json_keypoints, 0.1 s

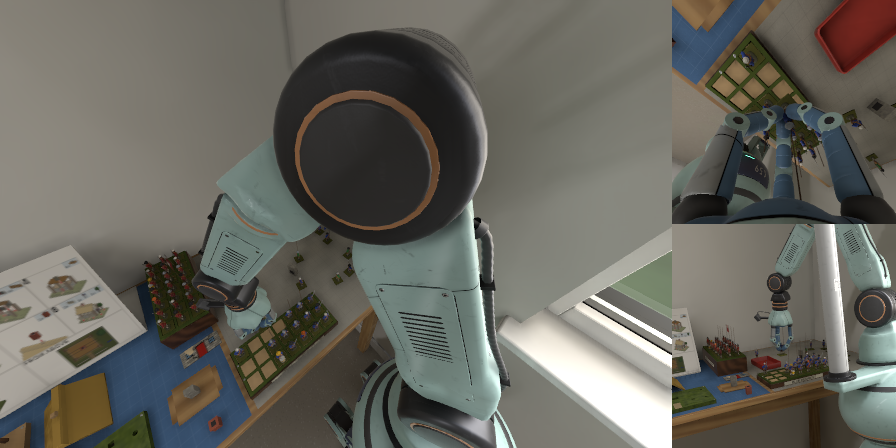R 324 165 121, 6 0 -100, 33 -94 2, 5, tips 0 -9 146, 10 5 147, -9 5 146. Base. Head -41 46. Camera 34 158 698, 53 -46 -72, -65 -76 0
{"arm": {"points": [316.8, 164.9, 240.5, 320.2, 176.7, 120.5, 328.4, 153.6, 121.0], "thumb": [0.0, -8.8, 146.2], "index": [10.2, 5.5, 147.3], "middle": [-9.4, 4.7, 146.3]}, "base": [0.0, 0.0, 0.000], "head": [-0.713, 0.801]}

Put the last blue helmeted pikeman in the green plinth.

{"arm": {"points": [314.9, 168.2, 205.5, 319.3, 178.8, 85.6, 325.8, 159.9, 85.8], "thumb": [0.0, -4.1, 144.1], "index": [-1.8, 0.5, 141.3], "middle": [-0.8, 2.9, 142.9]}, "base": [-0.1, 0.2, 0.000]}
